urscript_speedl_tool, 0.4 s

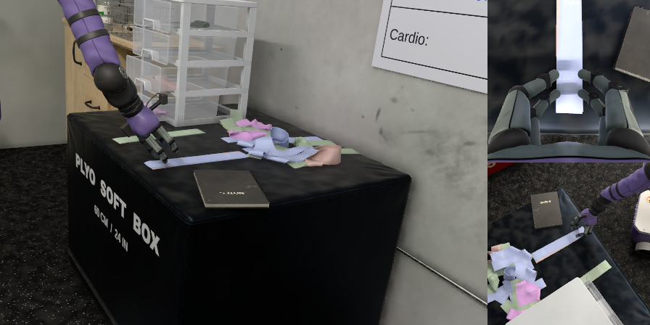R -168 433 1270, 49 80 35, 58 0 -81, 28, tips 18 -22 146, 18 22 146, -18 23 147, -18 -23 147. Camera 1068, 3 33 94, 100 -10 0

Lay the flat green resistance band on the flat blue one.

speedl(in_tool([0.032, -0.015, -0.050, 0.00, 0.00, 0.00]), a=5)
rq_move(199)
set_thumb([0.000, 0.000, 0.000])
set_index([0.000, 0.000, 0.000])
set_middle([0.000, 0.000, 0.000])
set_ring([0.000, 0.000, 0.000])
